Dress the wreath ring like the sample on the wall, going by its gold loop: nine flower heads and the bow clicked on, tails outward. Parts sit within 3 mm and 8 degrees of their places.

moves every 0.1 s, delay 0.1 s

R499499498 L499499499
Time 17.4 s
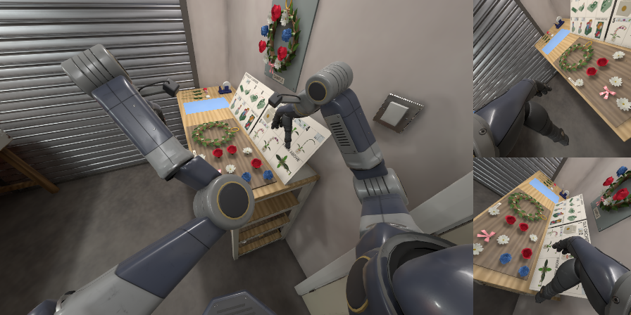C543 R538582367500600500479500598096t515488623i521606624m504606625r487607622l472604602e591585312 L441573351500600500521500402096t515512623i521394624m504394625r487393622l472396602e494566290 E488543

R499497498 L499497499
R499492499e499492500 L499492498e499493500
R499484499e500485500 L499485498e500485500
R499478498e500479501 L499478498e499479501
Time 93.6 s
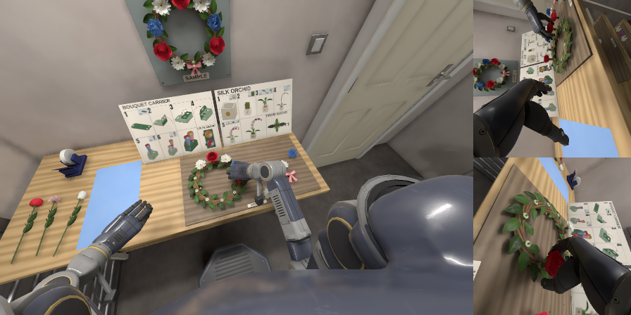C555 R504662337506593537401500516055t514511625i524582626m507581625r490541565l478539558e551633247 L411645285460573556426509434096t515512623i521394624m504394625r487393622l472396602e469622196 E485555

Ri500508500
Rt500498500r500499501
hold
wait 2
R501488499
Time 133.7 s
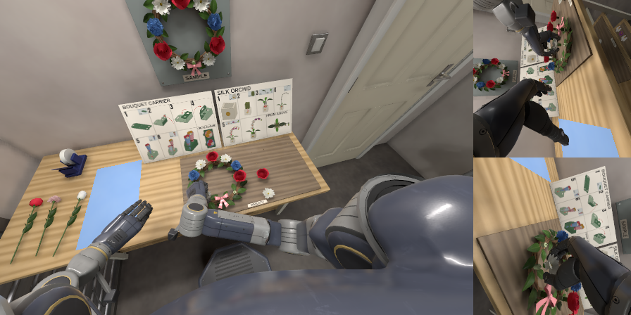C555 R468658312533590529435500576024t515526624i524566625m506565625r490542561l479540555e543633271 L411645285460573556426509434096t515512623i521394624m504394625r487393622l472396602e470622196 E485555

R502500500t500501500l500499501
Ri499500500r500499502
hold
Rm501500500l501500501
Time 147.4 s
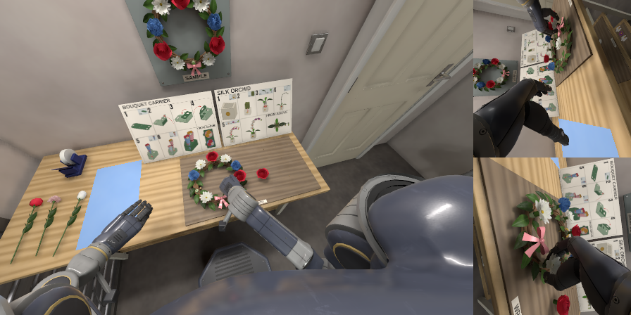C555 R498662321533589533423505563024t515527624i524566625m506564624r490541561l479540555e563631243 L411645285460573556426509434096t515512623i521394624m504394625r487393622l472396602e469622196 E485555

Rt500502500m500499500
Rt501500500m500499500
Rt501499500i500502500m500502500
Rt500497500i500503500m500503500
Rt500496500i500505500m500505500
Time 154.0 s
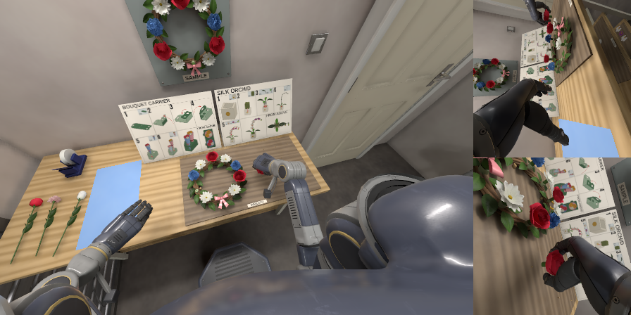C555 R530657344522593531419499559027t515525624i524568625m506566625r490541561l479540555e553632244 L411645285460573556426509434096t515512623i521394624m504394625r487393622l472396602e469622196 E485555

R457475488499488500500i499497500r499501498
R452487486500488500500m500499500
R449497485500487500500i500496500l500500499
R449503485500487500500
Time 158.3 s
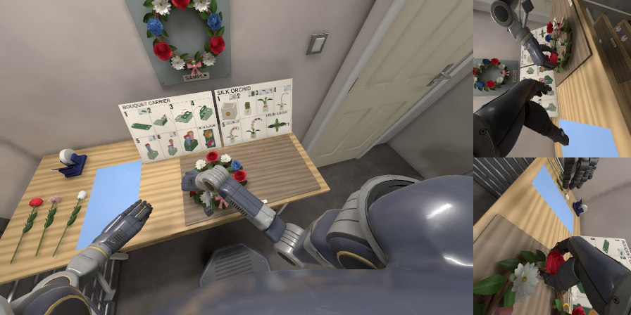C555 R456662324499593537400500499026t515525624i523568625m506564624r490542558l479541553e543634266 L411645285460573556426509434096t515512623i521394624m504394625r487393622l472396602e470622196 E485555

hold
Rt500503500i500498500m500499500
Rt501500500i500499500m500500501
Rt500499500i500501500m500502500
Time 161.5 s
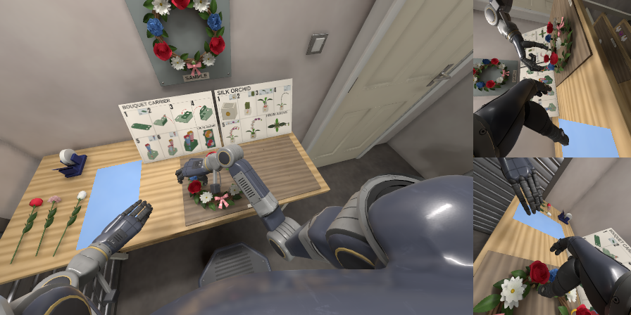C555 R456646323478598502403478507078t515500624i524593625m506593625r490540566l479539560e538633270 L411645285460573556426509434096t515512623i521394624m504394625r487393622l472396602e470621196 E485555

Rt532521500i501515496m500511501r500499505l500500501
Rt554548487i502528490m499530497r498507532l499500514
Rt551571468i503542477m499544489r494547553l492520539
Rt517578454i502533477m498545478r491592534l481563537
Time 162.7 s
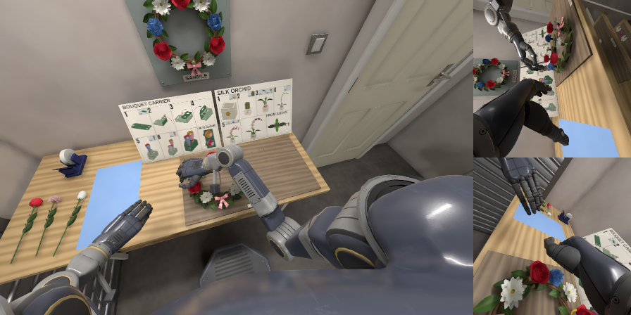C555 R456646323479598502403478507000t547577588i516577629m504563612r487570614l466576603e538633270 L411645285460573556426509434096t515512623i521394624m504394625r487393622l472396602e470622196 E485555

Rt480477495i500486497l510479463
Rt491489497i500497499m500498493l503498484
Rt495497496i501496499m500499495r500500494l501500495
R501505499499500501500t497498497l500501498
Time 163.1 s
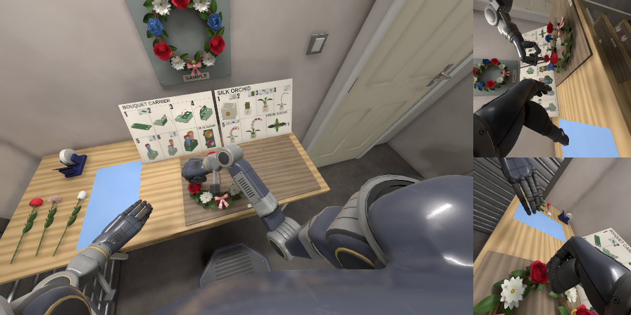C555 R456646323478598502403478507000t524545583i517550625m506543577r490540570l478538561e538633270 L411645285460573556426509434096t515512623i521394624m504394625r487393622l472396602e469622196 E485555

R501516499497500502500i500498499
R501520499t499499498
R501516499499500501500
R501510499i500499500
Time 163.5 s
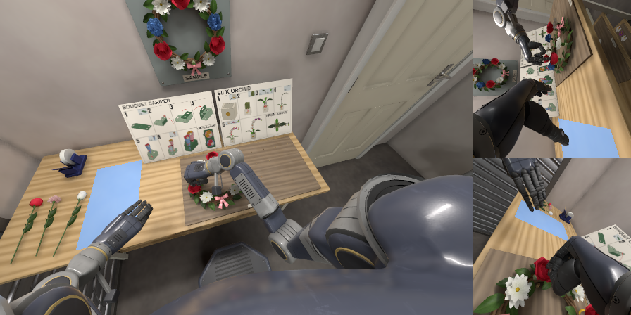C555 R456653323476597499403476507000t521544580i517547624m506543574r490540567l478539560e540633269 L411645285460573556426509434096t515512623i521394624m504394625r487393622l472396602e469622196 E485555

R502511499i500501501
R502514499i500500501
R502516499i500501500
R502517499
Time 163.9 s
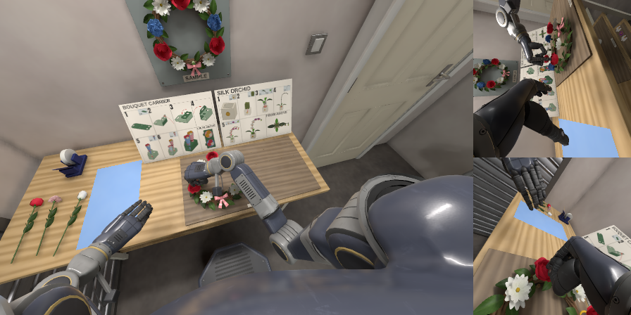C555 R455653324474597500404474507000t521544580i518546624m506543574r490540567l478539560e540633269 L411645285460573556426509434096t515512623i521394624m504394625r487393622l472396602e469622197 E485555

Ri499503501
Ri499504502
hold
Ri499503501
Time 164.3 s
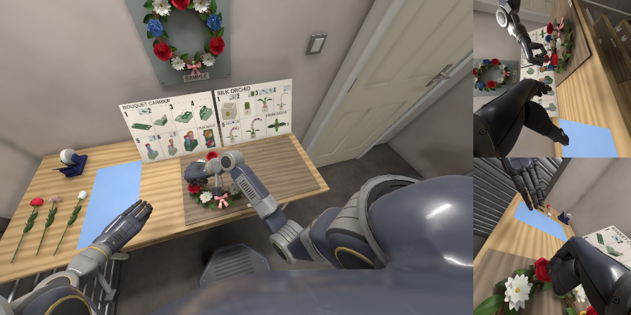C555 R455653324474597500404474507000t521544580i517546624m506543574r490540567l478539560e540633269 L411645285460573556426509434096t515512623i521394624m504394625r487393622l472396602e469622197 E485555

R502510500
R501496502i499503501
R497489513i499503501
R491488530i500502500
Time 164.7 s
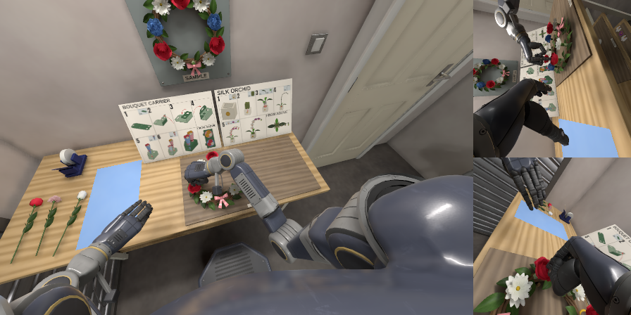C555 R455651325476597499403476507000t521544580i517549625m506543574r490540567l478539560e538633271 L411645285460573556426509434096t515512623i521394624m504394625r487393622l472396602e470622196 E485555

R491496535i500499500
R493503529
R496507518i500498499
R499509507i500499500
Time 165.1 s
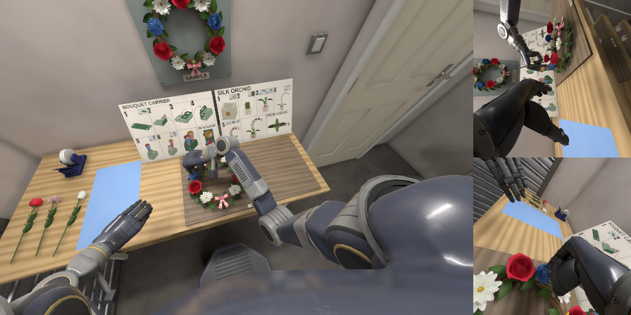C555 R452652338477597498403477507000t521544580i517548624m506543574r490540567l478539560e532629280 L412645285460573556426509434096t515512623i521394624m504394625r487393622l472396602e470621196 E485555

R501509501
R502511499i500502501
R502514499i500502501
R502518499
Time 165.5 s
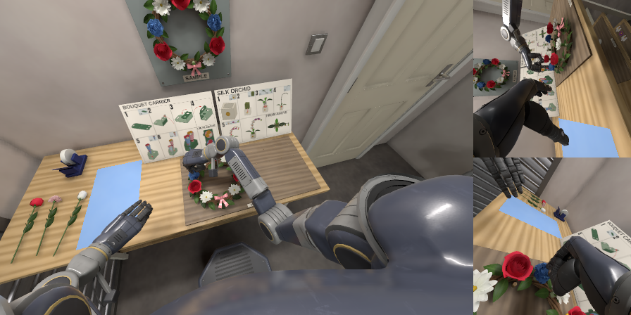C555 R451653339475597499403475507000t521544580i518547624m506543574r490540567l478539560e532629281 L411645285460573556426509434096t515512623i521394624m504394625r487393622l472396602e469622197 E485555

R502518498
R503518498
Ri499502501
hold
hold
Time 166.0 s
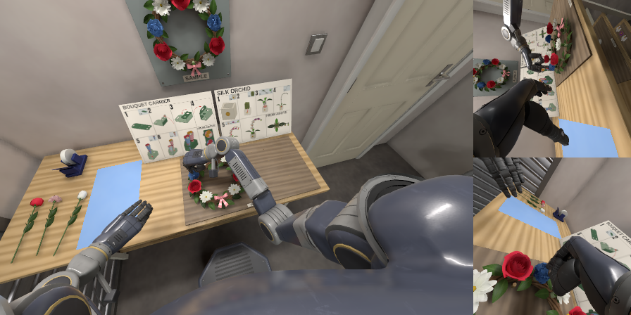C555 R451653339474597500404474508000t521544580i517547624m506543574r490540567l478539560e532630281 L411645285460573556426510434096t515512623i521394624m504394625r487393622l472396602e469622197 E485555

Ri499503501
R502511499
R503500499i499504501
R505493507
R509490522
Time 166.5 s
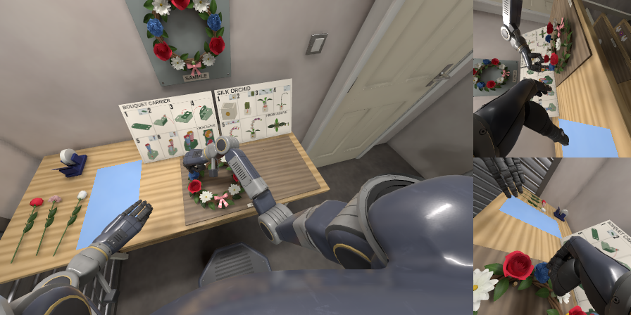C555 R452653339476597499403476507000t521544580i517549625m506543574r490540567l478539560e532629281 L411645285460573556426509434096t515512623i521394624m504394625r487393622l472396602e469622197 E485555

R513492531i499502501
R514497531i500502501
R510505523i500501500
R505514511i500499500
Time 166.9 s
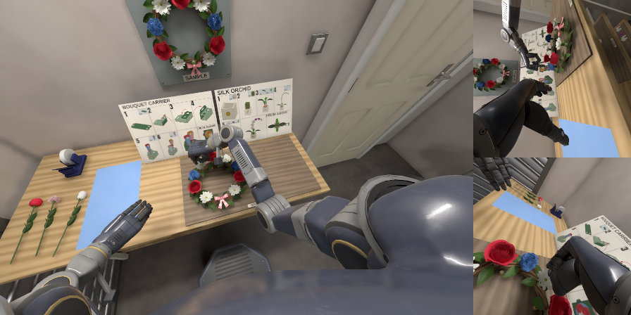C555 R457650352476597499403476508000t521544580i517549625m506543574r490540567l478539560e529625289 L411645285460573556426509434096t515512623i521394624m504394625r487393622l472396602e470621196 E485555

R502517503
R501514499
R501510498
R501512498
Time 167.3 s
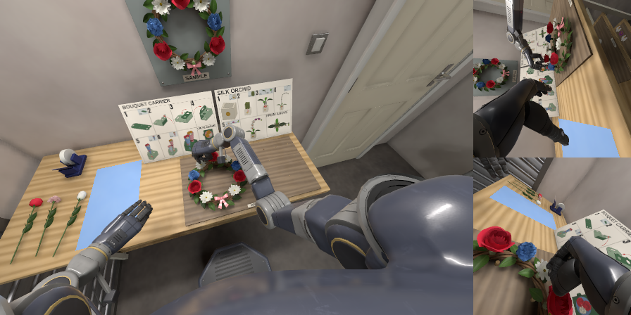C555 R457656354476597499403476507000t521544580i517547624m506543574r490540567l478539560e530626289 L411645285460573556426509434096t515512623i521394624m504394625r487393622l472396602e470621196 E485555

R501515498
R501518498
R502518498
hold
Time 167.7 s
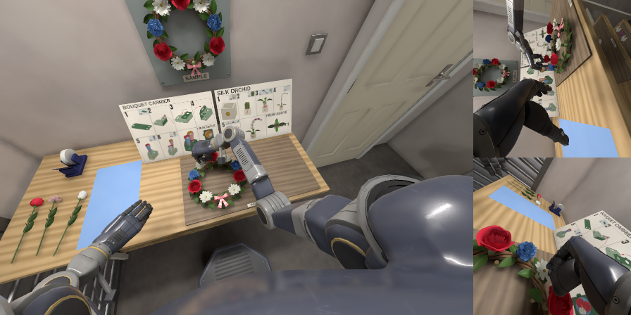C555 R456656355474597500404474507000t521544580i517547624m506543574r490540567l478539560e529626290 L411645285460573556426509434096t515512623i521394624m504394625r487393622l472396602e469622197 E485555

R502519498
hold
hold
Ri500502501
R502512498
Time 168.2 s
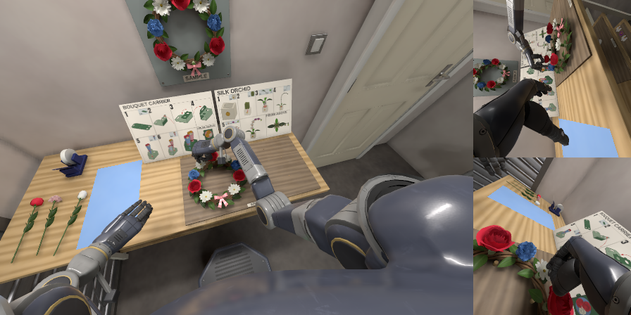C555 R456656355474597500404474507000t521544580i517547624m506543574r490540567l478539560e529626290 L411645285460573556426510434096t515512623i521394624m504394625r487393622l472396602e469622197 E485555

R502501497
R506491501
R513481507
R520480512
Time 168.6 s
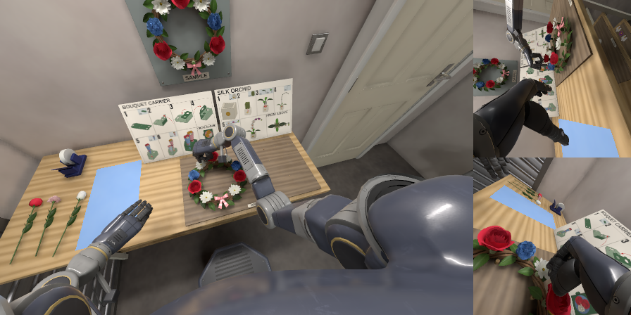C555 R460652355476597499403476507000t521544580i517548625m506543574r490540567l478539560e530625290 L412645285460573555426509434096t515512623i521394624m504394625r487393622l472396602e470622196 E485555

R526490514i499500500
R526499514
R520505512
R512508507
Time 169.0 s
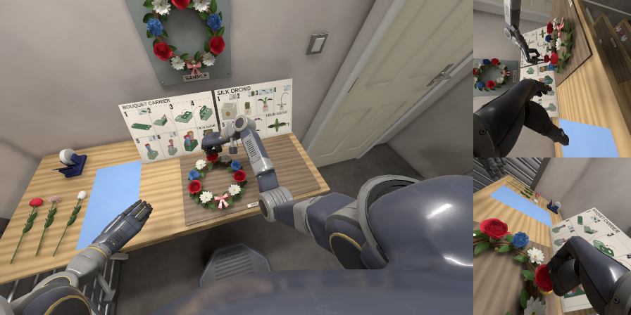C555 R469651361476597499403476508000t521544580i517548625m506543574r490540567l478539560e531624293 L411645285460573556426509434096t515512623i521394624m504394625r487393622l472396602e469621196 E485555

R505510502
R501510499
R501510498
R501513498i500501500
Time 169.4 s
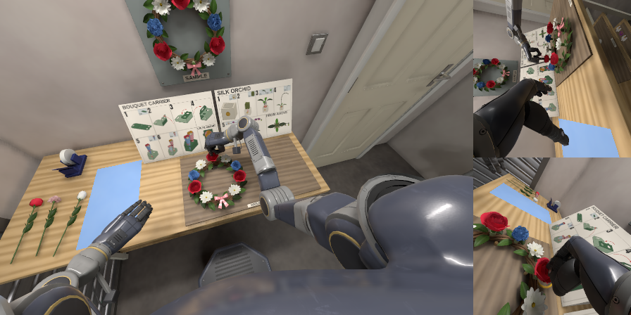C555 R471653363475597499403476507000t521544580i517547624m506543574r490540567l478539560e532624294 L411645285460573556426509434096t515512623i521394624m504394625r487393622l472396602e469621196 E485555

R501516499
R501516498
R502516498
hold
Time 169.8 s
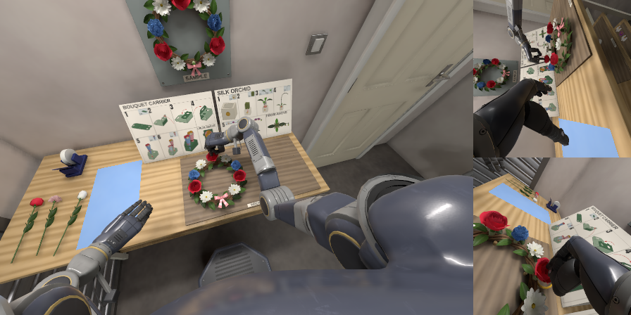C555 R470653364474597500404474507000t521544580i518546624m506543574r490540567l478539560e532624295 L411645285460573556426510434096t515512623i521394624m504394625r487393622l472396602e469622197 E485555

hold
R502505498
R505495497
R517490497i499503501
R531489497i499502501e506503496
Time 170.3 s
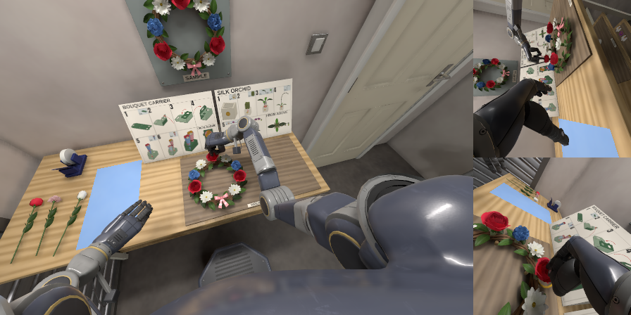C555 R471653363476597499403476507000t521544580i518546624m506543574r490540567l478539560e533624294 L412645285460573556426509434096t515512623i521394624m504394625r487393622l472396602e470622196 E485555

R536495496i500502501
R533501497
R521510499
R508516500
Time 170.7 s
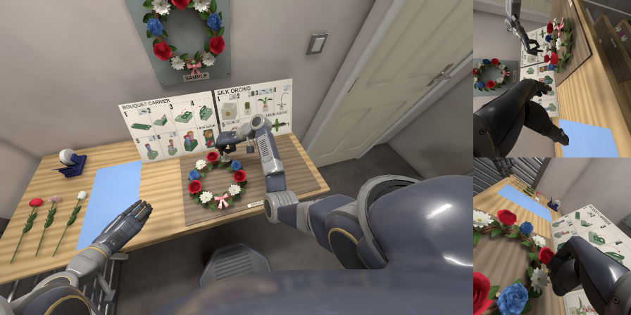C555 R486651362476597499403476508000t521544580i517548625m506543574r490540567l478539560e536626291 L411645285460573556426509434096t515512623i521394624m504394625r487393622l472396602e469621196 E485555

R501517499
R500514499
R501514498
R501517498
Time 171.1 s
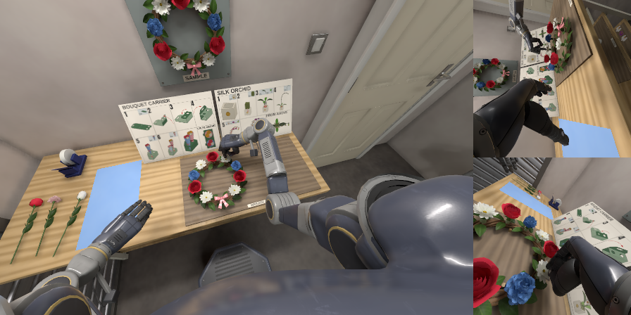C555 R487656362475597499403476507000t521544580i518547624m506543574r490540567l478539560e537626291 L411645285460573556426509434096t515512623i521394624m504394625r487393622l472396602e469621196 E485555

R501517499i499501500
hold
Ri499502501
Ri499501500
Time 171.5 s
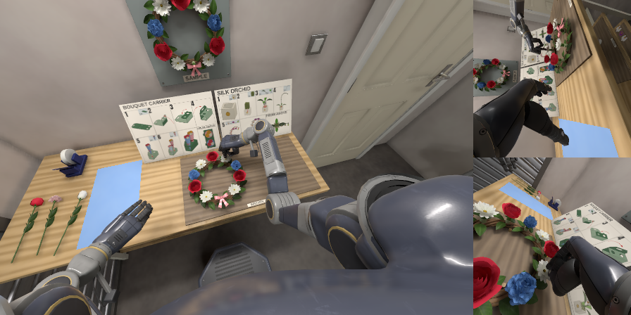C555 R486656363474597500404475507000t521544580i517546624m506543574r490540567l478539560e537626292 L411645285460573556426510434096t515512623i521394624m504394625r487393622l472396602e469622197 E485555

R502514499i499502501
R502506499i499503501
R503495498
R508485493i500501500
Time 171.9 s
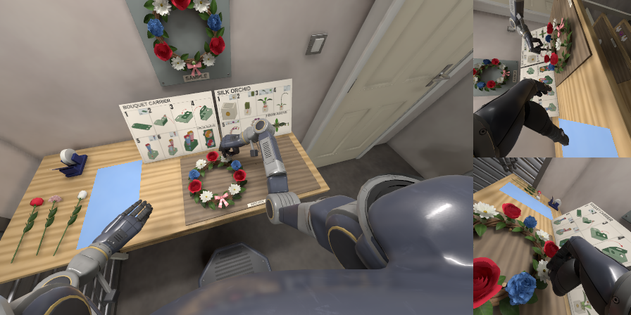C555 R487656363475597499403475507000t521544580i517548625m506543574r490540567l478539560e537626292 L411645285460573556426510434096t515512623i521394624m504394625r487393622l472396602e469622197 E485555

R515479487i500499500
R522486480
R525495478i500499500
R521503483
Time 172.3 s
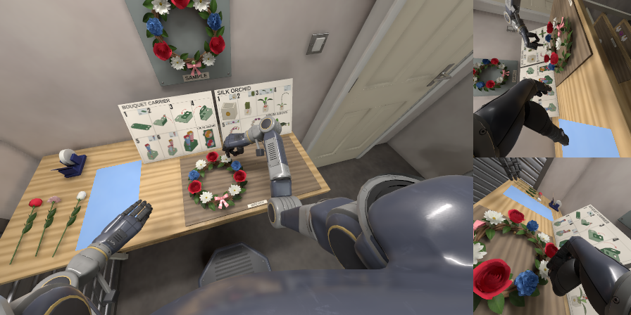C555 R493650357476597499403477508000t521544580i517549625m506543574r490540567l478539560e539628287 L412645285460573556426509434096t515512623i521394624m504394625r487393622l472396602e470621196 E485555

R514508489
R507511494
R502511498
R501512498
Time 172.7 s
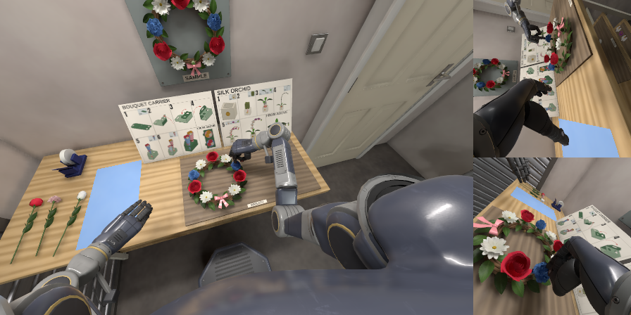C555 R500652352476597499403476508000t521544580i517549625m506543574r490540567l478539560e541630282 L411645285460573556426509434096t515512623i521394624m504394625r487393622l472396602e469622196 E485555

R501514498
R502514499
Ri500498499
R501514499
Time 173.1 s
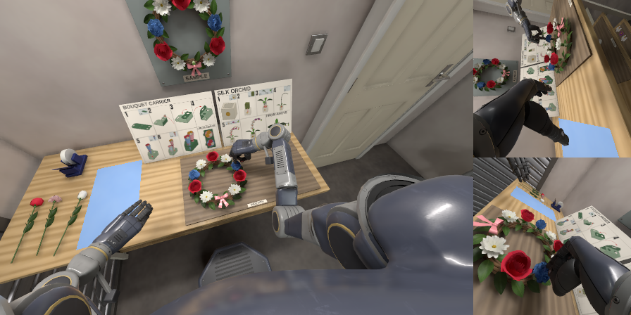C555 R500653353475597500403475507000t521544580i517549625m506543574r490540567l478539560e542631283 L411645285460573556426510434096t515512623i521394624m504394625r487393622l472396602e469622197 E485555

hold
R501512498i500499500
R502502495i500500501
R504492489i500499500
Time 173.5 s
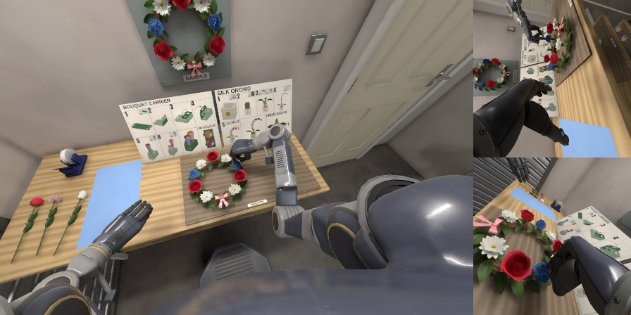C555 R500653353475597500403475507000t521544580i517549625m506543574r490540567l478539560e542631282 L411645285460573556426510434096t515512623i521394624m504394625r487393622l472396602e469622197 E485555

R506489475i501495499
R509493464i500498499
R509501465
R507507475
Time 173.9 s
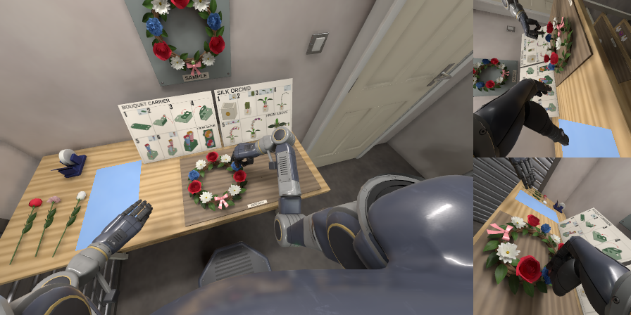C555 R502650342476597499403477508000t521544580i518546624m506543574r490540567l478539560e544633273 L411645285460573555426509434096t515512623i521394624m504394625r487393622l472396602e469621196 E485555

R504511488
R501512498i500499500
R500511500i500501500
R501514500i500500501
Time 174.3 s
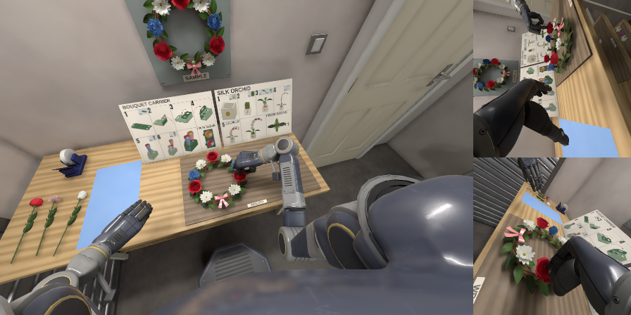C555 R504653336476597499403476507000t521544580i518546624m506543574r490540567l478539560e545634267 L411645285460573556426509434096t515512623i521394624m504394625r487393622l472396602e469622197 E485555

Ri499503501
hold
hold
Ri499504501
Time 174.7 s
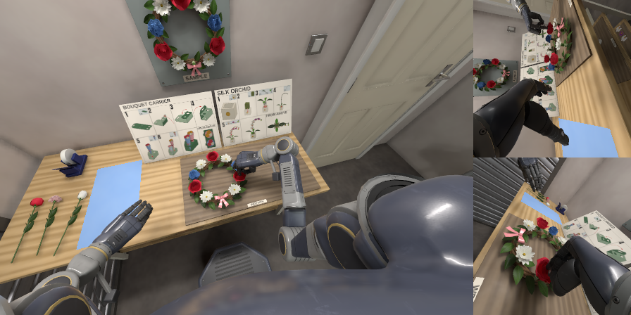C555 R504653337475597500403475507000t521544580i518546624m506543574r490540567l478539560e545634268 L411645285460573556426510434096t515512623i521394624m504394625r487393622l472396602e469622197 E485555

Ri499505501
R501513500i499505502
R501515500i499503501
R501516500i499505502
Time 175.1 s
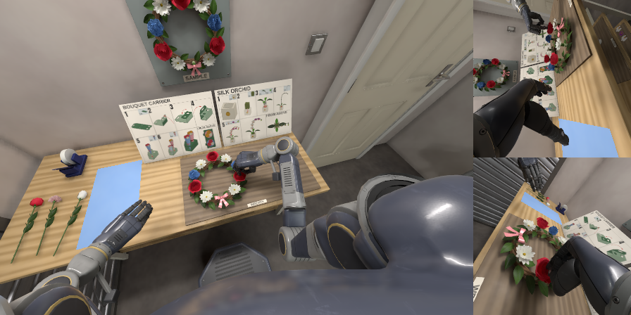C555 R504653337475597500403475507000t521544580i518545623m506543574r490540567l478539560e545634268 L411645285460573556426510434096t515512623i521394624m504394625r487393622l472396602e469622197 E485555

Ri499504502
hold
hold
R501505500i499507502
R500495498
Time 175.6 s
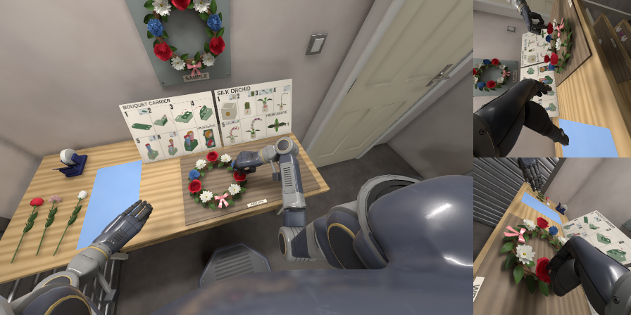C555 R504653337475597500403475507000t521544580i518545623m506543574r490540567l478539560e545634268 L411645285460573556426510434096t515512623i521394624m504394625r487393622l472396602e469622197 E485555

R493491485i499507502
R488490471i499504501
R488495464i500501500
R489501467i500499500
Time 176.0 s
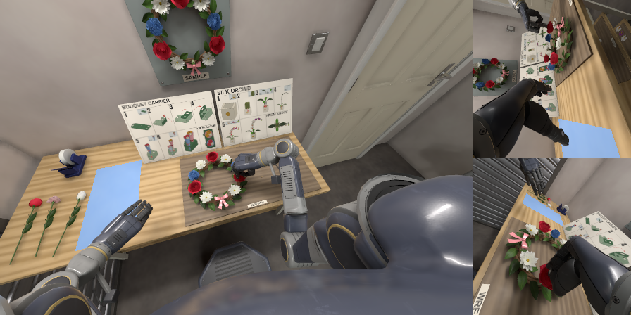C555 R501650328476597499403477507000t521544580i517548625m506543574r490540567l478539560e548634258 L411645285460573555426509434096t515512623i521394624m504394625r487393622l472396602e469621196 E485555

R493510481i500501500
R498517494
R500518499i500501500
R500515500i500499500
